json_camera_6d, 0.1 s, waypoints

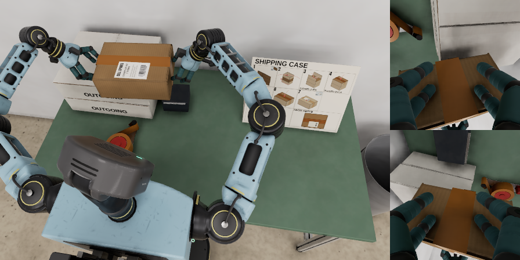R -60 -224 1000, -49 21 85, -4 96 -27, 57, tips 19 -37 131, 19 37 131, -19 37 131, -19 -37 131. L -381 -235 1016, 55 25 79, 4 -96 27, 58, tips 19 37 131, 19 -37 131, -19 -37 131, -19 37 131. Base. Camera 1062, -2 -51 -86
{"right": {"position": [-0.060, -0.224, 1.000], "rotation": [0.872, 0.167, 0.460, -0.043, 0.963, -0.268], "gripper": 0.057, "thumb": [0.019, -0.037, 0.131], "index": [0.019, 0.037, 0.131], "middle": [-0.019, 0.037, 0.131], "ring": [-0.019, -0.037, 0.131]}, "left": {"position": [-0.381, -0.235, 1.016], "rotation": [-0.831, 0.116, 0.544, 0.043, -0.962, 0.271], "gripper": 0.058, "thumb": [0.019, 0.037, 0.131], "index": [0.019, -0.037, 0.131], "middle": [-0.019, -0.037, 0.131], "ring": [-0.019, 0.037, 0.131]}, "base": [0.000, 0.000, 0.000]}

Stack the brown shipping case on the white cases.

{"right": {"position": [-0.070, -0.224, 0.998], "rotation": [0.870, 0.175, 0.461, -0.054, 0.963, -0.263], "gripper": 0.058, "thumb": [0.019, -0.037, 0.131], "index": [0.019, 0.037, 0.131], "middle": [-0.019, 0.034, 0.131], "ring": [-0.019, -0.038, 0.131]}, "left": {"position": [-0.373, -0.235, 1.014], "rotation": [-0.825, 0.106, 0.554, 0.054, -0.963, 0.265], "gripper": 0.058, "thumb": [0.019, 0.038, 0.131], "index": [0.019, -0.037, 0.131], "middle": [-0.019, -0.034, 0.131], "ring": [-0.019, 0.034, 0.131]}, "base": [0.003, 0.005, -0.002]}
